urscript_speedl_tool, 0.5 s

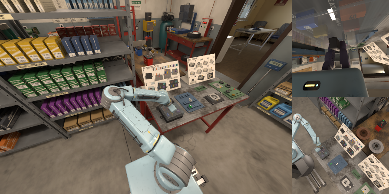R 213 611 519, 53 82 21, -38 1 92, 13. Base. Camera 1581, 0 69 72, 100 0 0

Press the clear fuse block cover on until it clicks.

speedl(in_tool([0.002, 0.008, -0.003, -0.01, 0.00, 0.00]), a=5)
rq_move(110)
set_base([0.000, 0.000, 0.000])
